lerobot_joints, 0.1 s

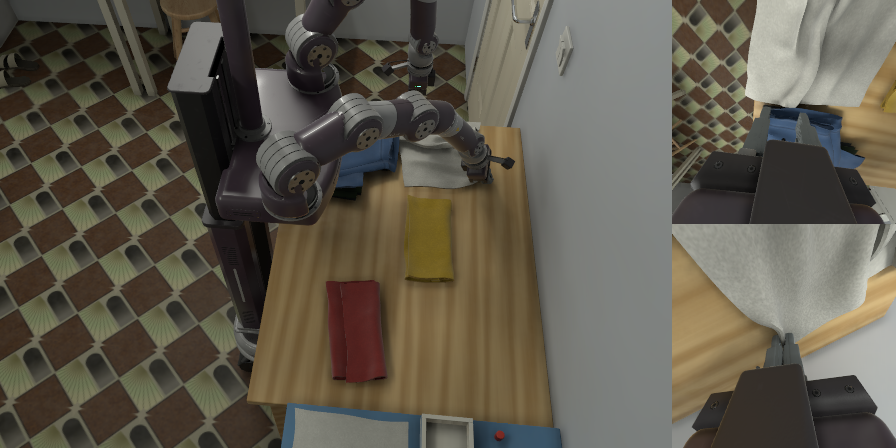R joints -36 78 21 43 -14 12 -121, 554 159 831, 39 23 -89, 11 95 29, 6. L joints 27 31 29 113 -1 7 -26, 333 327 945, 0 0 -100, 1 -100 0, 39. Torso joints 825. Base. Camera 239 -931 2140, -6 56 -83, 100 10 -1
{"right_j1.pos": -36.2, "right_j2.pos": 77.9, "right_j3.pos": 21.2, "right_j4.pos": 42.6, "right_j5.pos": -14.0, "right_j6.pos": 11.7, "right_j7.pos": -120.9, "right_grip.pos": 7, "left_j1.pos": 26.7, "left_j2.pos": 31.0, "left_j3.pos": 28.8, "left_j4.pos": 113.5, "left_j5.pos": -0.9, "left_j6.pos": 6.5, "left_j7.pos": -25.5, "left_grip.pos": 41, "t1.pos": 824.7, "forward.pos": 0.0, "left.pos": 0.0, "turn_left.pos": 0.0}

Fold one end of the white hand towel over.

{"right_j1.pos": -34.2, "right_j2.pos": 79.7, "right_j3.pos": 19.9, "right_j4.pos": 41.8, "right_j5.pos": -13.2, "right_j6.pos": 8.5, "right_j7.pos": -124.8, "right_grip.pos": 8, "left_j1.pos": 26.7, "left_j2.pos": 31.0, "left_j3.pos": 28.8, "left_j4.pos": 113.5, "left_j5.pos": -0.9, "left_j6.pos": 6.5, "left_j7.pos": -25.5, "left_grip.pos": 41, "t1.pos": 824.7, "forward.pos": -0.1, "left.pos": 0.0, "turn_left.pos": 0.0}
